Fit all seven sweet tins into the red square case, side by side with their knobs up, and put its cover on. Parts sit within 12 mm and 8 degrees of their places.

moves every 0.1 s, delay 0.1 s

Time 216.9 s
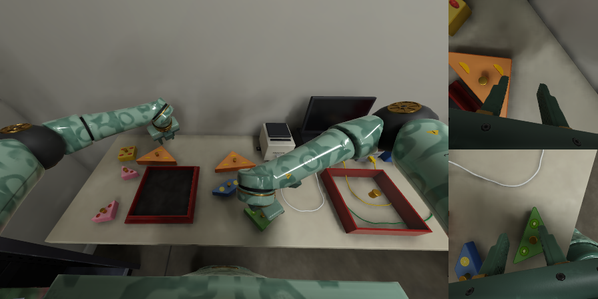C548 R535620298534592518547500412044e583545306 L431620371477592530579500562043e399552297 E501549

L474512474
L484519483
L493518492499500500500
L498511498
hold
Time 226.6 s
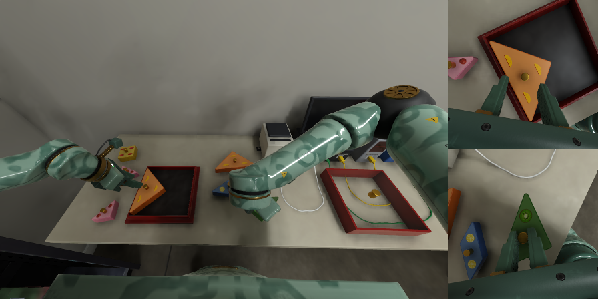C548 R527613298529592525565500424015e575537308 L422618316520594528583499444044e365543250 E501549

R479497514500480500500 L490499494499480500500
R479500514500481500500 L491500494500480501500
R479500513501481500500 L491500495500480501500
R479499513501480500500 L491500494500480500500
R479499513500480501500 L490500494499480500500
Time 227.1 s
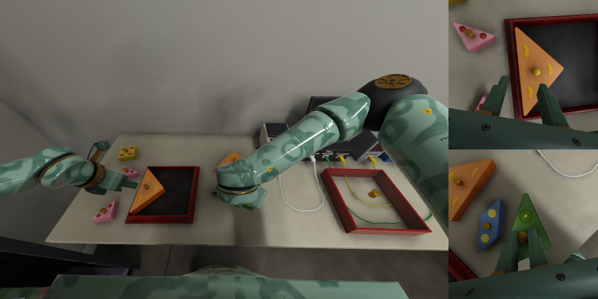C548 R516613305519592534588500452015e569534309 L417618313509594533597499477044e364543246 E501549

R479499513500480501500 L490500494499480500500
R479499513500480500500 L490500494500480500500
R478499513500480500500 L490500493500480500500
R478499512500481500500 L490500493499480500500
R479499512500480501500 L491499494499480500500
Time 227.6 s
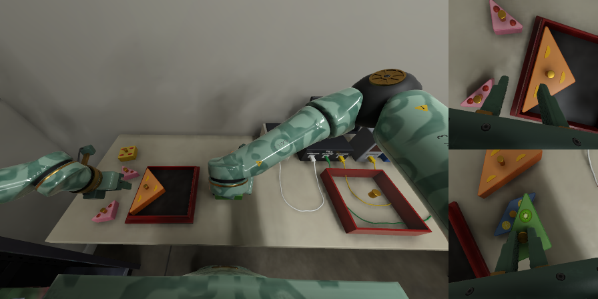C548 R504613312506592538599500486015e566533309 L412618310497594533599499513044e364542245 E501549

R479500512500480501500 L491499494500480500500
R479500512500480500500 L490500493500480500500
R479499511500481500500 L490500492499480500500
R479499512500481500500 L490500492499480500500
R479499512500480501500e495498500 L491500493499480500500
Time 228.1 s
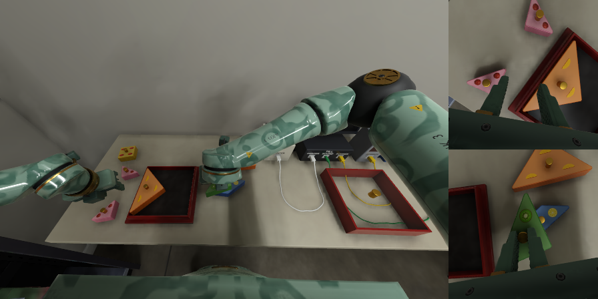C548 R493613318492592538598500521015e564533309 L407618307485595529588499548044e364542245 E501549

R479499511500480501500 L491500493500480500500
R479499511500480500500 L491499493500480500500
R478499511500480500500 L491499492499480500500
R479499511500480500500 L491500492499480500500
R479499511500481501500 L491500493499480500500
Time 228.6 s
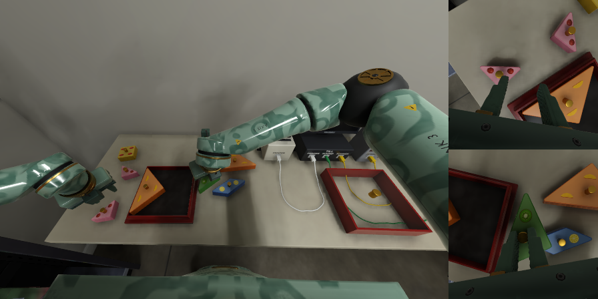C548 R482613324479592532584500555015e561533309 L402617303476595521565499576044e364543245 E501549

R479499511500481501500 L491500493500480500500
R479499510500480500500 L491500492500480500500
R480499510500480500500 L491500491499480500500
R479499510500480500500 L491500492499480500500
R480499511501480501500 L492502493500481500500
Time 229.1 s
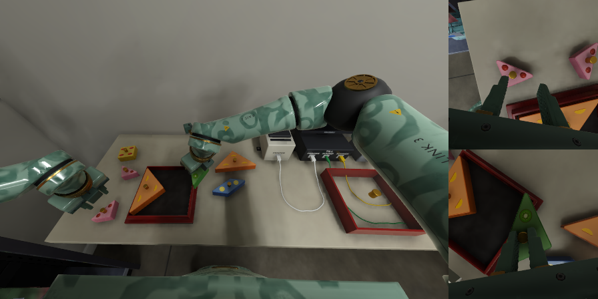C548 R471613329469592522560500580015e556536309 L397617299471595511534500594044e364543245 E501549

R480499510501480501500 L492505493500481500500
R480500510500480500500 L493512493500484500500e500499504
R480501510500481500500 L495521495500488500500
R483505508500483500500 L498522497500493499500
R487510506501486500500 L500516498
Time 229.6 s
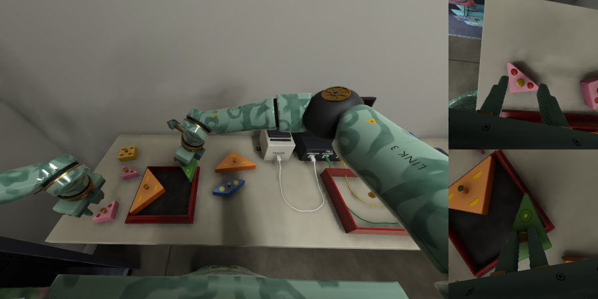C548 R461614334463592511530501596015e548541308 L394625297469595503509500600044e364544248 E501549

R492511504501491500500 L500507499
R496509502500496500500
R499505500
R501502500
hold
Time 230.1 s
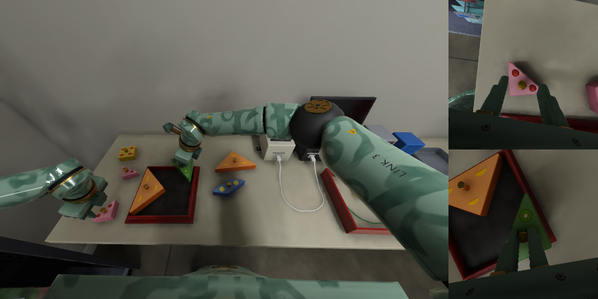C548 R458618335462592508522501598015e545545307 L394627296470595503509500600044e364544248 E501549

hold
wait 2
R497501498501498501500
R495503497501497501500
R496506497
R499508499 L500501500
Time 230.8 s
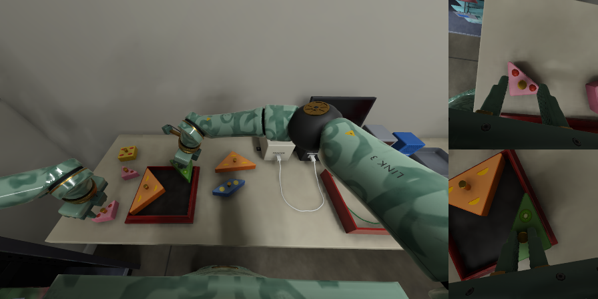C548 R457620335461592507519500598015e544546307 L394627296470595503509500600044e364544248 E501549

R500511500 L501508500
R501513500 L502514500
R501514499 L502515500500500501500
R501513500501500500500 L501512500
R501513501 L501508499
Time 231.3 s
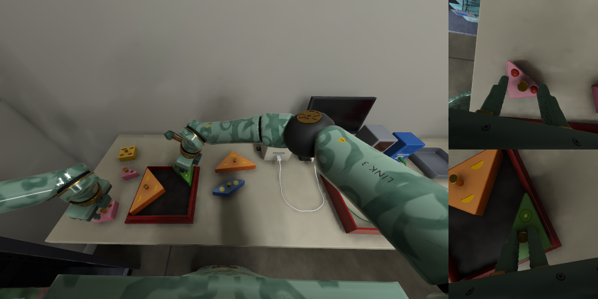C548 R457626335461592508519500598015e543551306 L394633297469595503509500600044e365547251 E501549

R501513501 L500505499500499500460
R501509500 L500502500500499500460
R501505500 L500501500500500500460
L501500500500501500485
R500500499
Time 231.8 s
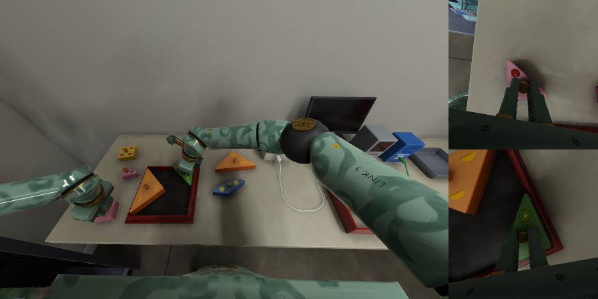C548 R457631335461592508519499598015e542554305 L394635297469595503509500600014e366547251 E501549

hold
L500500499
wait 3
R500500500500500500518
hold
hold
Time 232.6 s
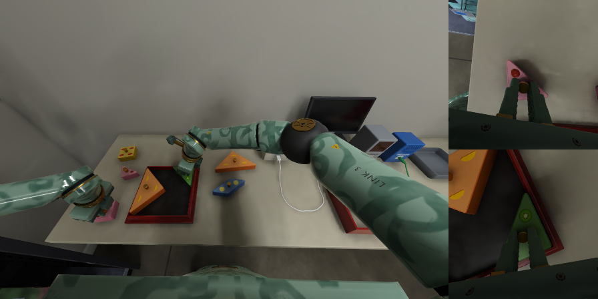C548 R457631335461592508519499598033e542554305 L394635297469595503509500600014e365547251 E501549

hold
R501497500 L500497500
R501484500 L500485500
R504470501500500500511 L501471500
R518464504 L505459502500502500500
R534467509499499500500 L511455506500506500500
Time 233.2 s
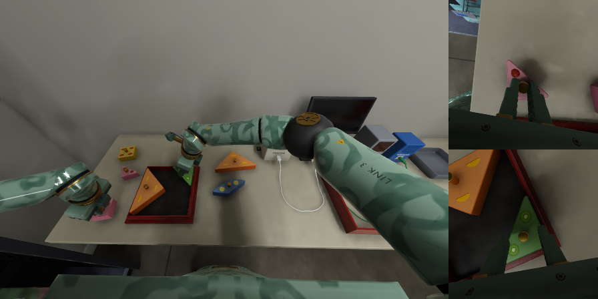C548 R459623335461592508519499598044e547547307 L395627297469595503509500600014e365544248 E501549

R546477514 L521463514500512500500
R552487516499499499500 L529475520500516500500
R556495517 L533487523500518501500
R556498517 L533495522500519500500e511502533
R556500516499499499500 L533499522500519500500e512501533
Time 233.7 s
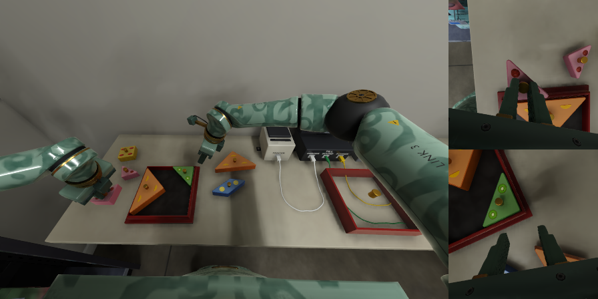C548 R486615344462592507518500598044e569541309 L409613306471595511537500593014e368544259 E501549

R555502516 L533499522500519500500e513503531
R552509516 L534500521500519500500
R547517514 L534499521501519500500
R534524509 L533499522501519500500
R519527505500499499500 L533499522500519499500
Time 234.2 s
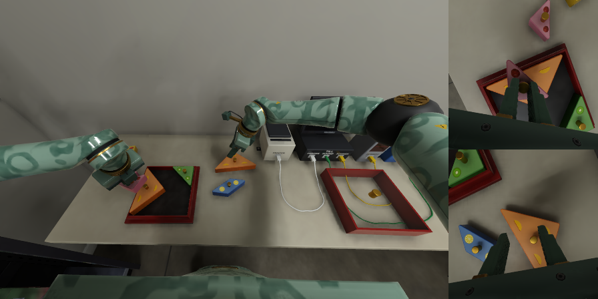C548 R509619352463592506517500599044e585544305 L424613317475595520563500578014e376546275 E501549

R506521502 L532501521500519499500
R501512500 L530503519500517499500
L525507515501514500500
L519511511501511500500
R500499500 L510511506
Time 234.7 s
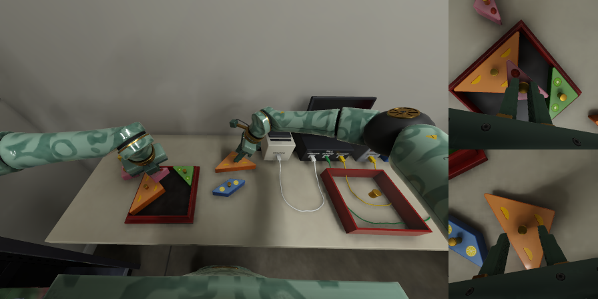C548 R512627353463593506516500599044e584548305 L439615327483595526583500556014e384549285 E501549

L503508501
L500504499
hold
hold
L500499500
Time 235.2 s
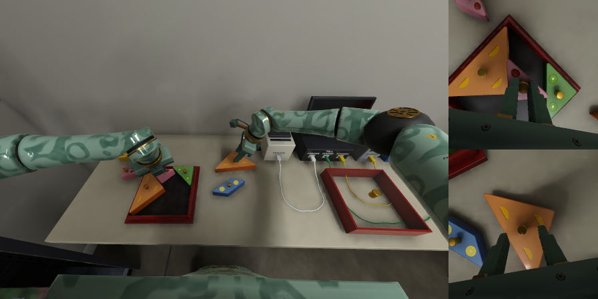C548 R512627353463593506516500599044e584548305 L441618328484595526585500553014e385550286 E501549

L500499500500501500500
L501501500500502500500
L502504500499503500500
L502508500
R499501500 L501510500500501500500
R497508500 L500512500
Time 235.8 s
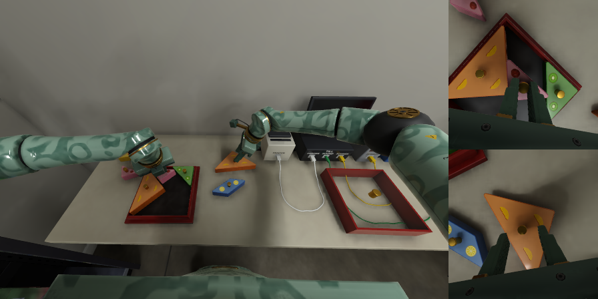C548 R512627353463593506516500599044e584548305 L442621328484595526586500550014e385552286 E501549

R495514499500501500500 L500513500
R496515499 L500514498
R498512500 L501514497
R499508500 L500513497
R500504500500500500460 L500512497
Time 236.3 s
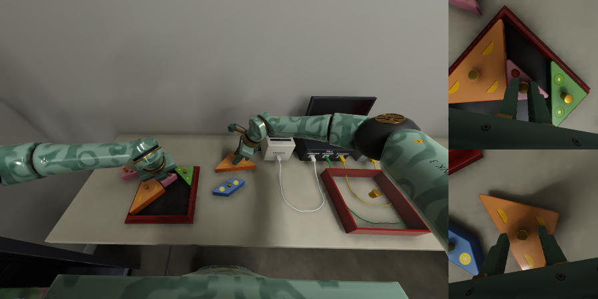C548 R511633353463593506517500599044e581552305 L442628328485595526587500550014e386556285 E501549

R500502499500500500460 L500509498
R500501499500500500474 L500505499
L500502499
hold
hold
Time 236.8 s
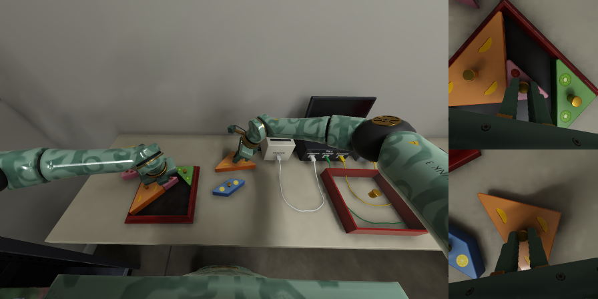C548 R511634353463593506517500599015e581553305 L442631327485595526587500550014e387557285 E501549

L500499500
L500499500500500500518
hold
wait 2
R500498499 L500498500
R500487499 L500486500
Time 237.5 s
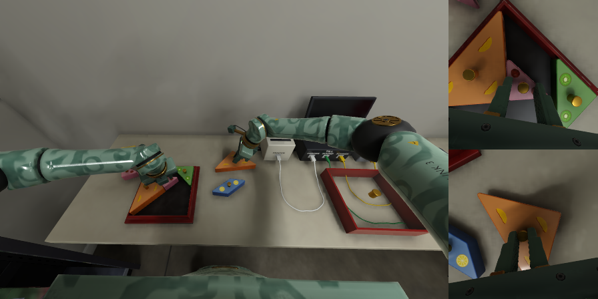C548 R511634353463593506517500599015e581553305 L442631327485595526587500550032e387557285 E501549

R499472499 L498473501500500500511
R494459496 L489466506500501500500e490478496
R487455490500501501500 L479466513501502500500
R475462481500502500500 L467474522502502500500
R465474474500502500500 L460484527502502501500
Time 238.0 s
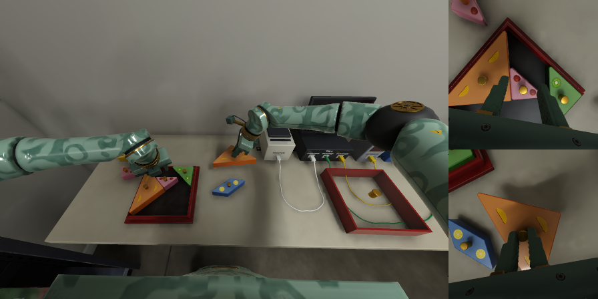C548 R507618350463593507518500598015e583541306 L436617331485595528587500548043e381548281 E501549

R459486469500502500500 L457492529501503501500
R458492468500502500500 L457495530502503501500
R457497467500502500500e472493505 L457497530502503501500
R456498467500503501500e468496505 L457499529502503501500
R457499468500503501500e466497504 L457499529503503501500
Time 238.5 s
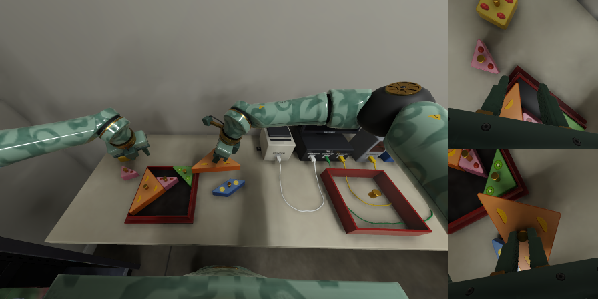C548 R486612334464593508522500598015e570537309 L414614346485594530590500544043e376546275 E501549

R458500468500503500500 L456500529503503501500
R457499468500502500500 L456500530502503501500
R457499467500502500500 L458503529502503501500
R457499467500503500500 L461510527502503501500
R458500468500503501500 L466517523502503501500
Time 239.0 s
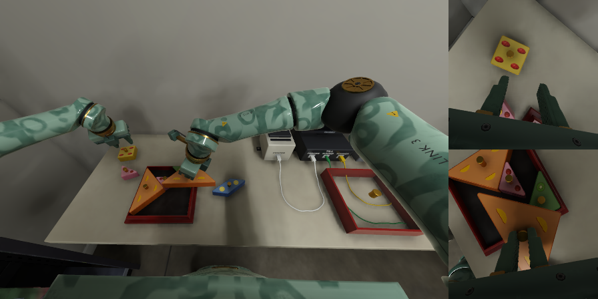C548 R464612317465593510527500596015e550536308 L391615362486593534592499539043e377547276 E501549

R459501469500502501500 L478523516502502501500
R461503471500502500500 L489526508
R468506476500502500500 L497520502
R477510481 L500511500
R489510490 L501504500
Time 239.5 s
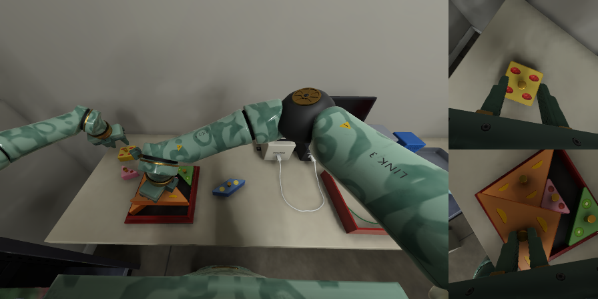C548 R445614302465593511531500595015e532540303 L383626367486592536593499537043e380552279 E501549

R497507497
R501504500
hold
hold
hold
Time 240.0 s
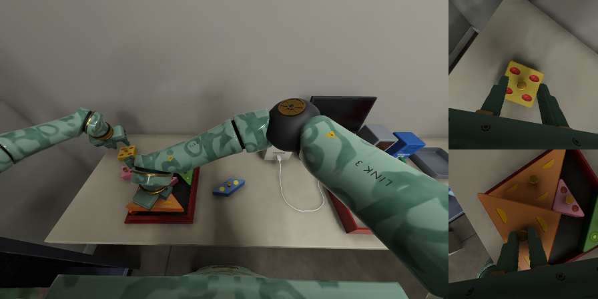C548 R443617301465593511531501595015e531541303 L383627367486592536593500537043e380553279 E501549

hold
hold
R501498500
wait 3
R500501499500499500500
R499503498501498501500
R499506498
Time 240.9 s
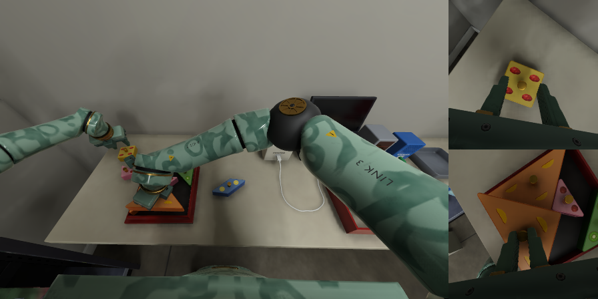C548 R443618301464593511530500595015e531542303 L383627367486592536593500537043e380553279 E501549

R500509499500499500500 L500501499
R500511500 L501507499
R500513499 L501514499501500501500e503503502
R499514499 L501516500
R498513499 L501512500
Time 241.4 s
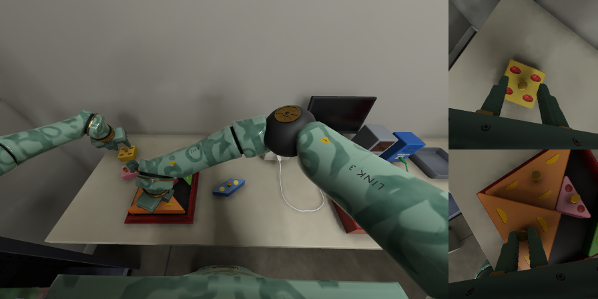C548 R442624301464593510529500596015e530546302 L383631367485592537593500537043e381554280 E501549

R497513498 L500508499
R497512499e498513497 L500504499500500500460
R499509499 L500502500500500500460
R500505500 L501501500500500500471
hold
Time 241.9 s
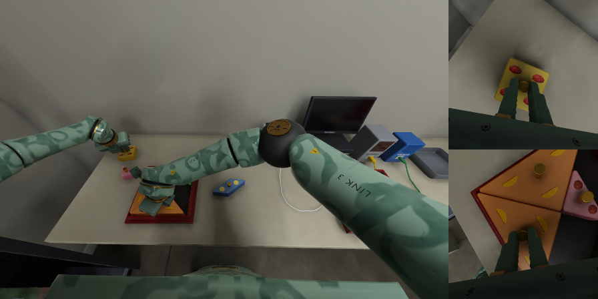C548 R441630300464593510529500596015e529551300 L383634367485592537593500537015e382556281 E501549

hold
hold
R500500499500500500518
hold
hold
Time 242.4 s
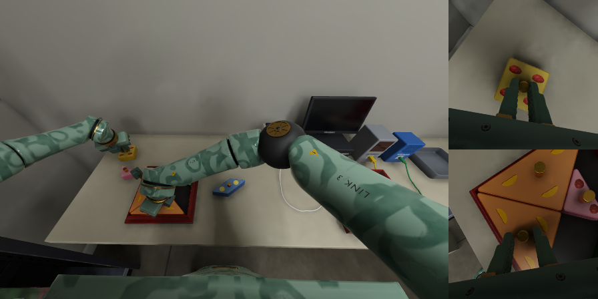C548 R441630300464593510529501596033e528551300 L383634367485592537593500537015e382556281 E501549

hold
R501491500 L500493499
R501477500 L500479499
R509466500500502500521 L502464498500501500500
R524463500500506500500 L508455495500503500500
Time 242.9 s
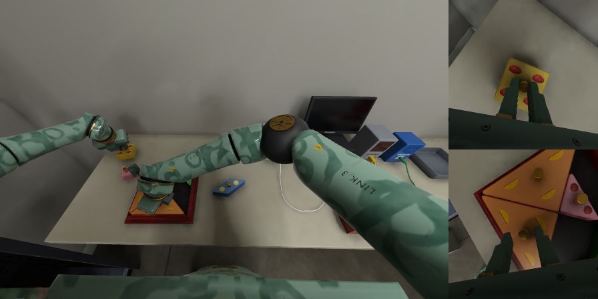C548 R442623300464593511530500595038e531546302 L383627367486592537593500536015e380552279 E501549

R540469501500510500500 L518457488500507500500
R551480503500513500500 L531466480500511500500
R556491503500515500500 L540479474500515500500
R558497502500516500500 L545489471500517500500
R559500502500516500500 L547496469499518500500
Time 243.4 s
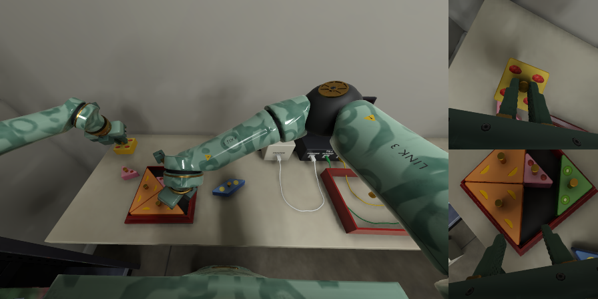C548 R467613302467592519550500586054e552536309 L399612357493592539599500517015e373545271 E501549

R560501502500515500500 L548499468499518499500
R560501502500515500500 L548500468500518499500
R560501502500515499500 L548500468500519500500e498499496
R560500502500516499500 L548500468500519500500e500498500
R560500502500516500500 L548500468499518499500e502500503
